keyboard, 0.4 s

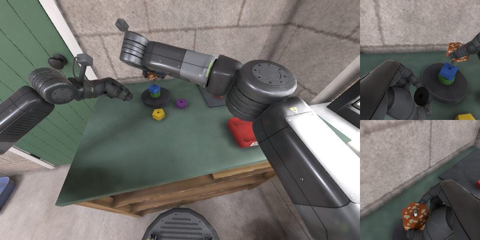R -125 260 510, -41 79 46, 75 0 66, 29, tips 15 16 124, 16 75 125, 6 44 69, -10 40 61, -21 40 55. L -218 306 411, 64 74 20, 30 0 -95, 18, tips 16 -24 124, 15 -68 125, 6 -45 63, -10 -43 56, -22 -42 51. Base. Head 2 39. Camera 403, 0 75 66, 100 0 0

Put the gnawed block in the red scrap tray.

R> d16 r54 s9 x14 middle 0 0 -3 ring 0 0 -3 little -1 0 -2 L> x15
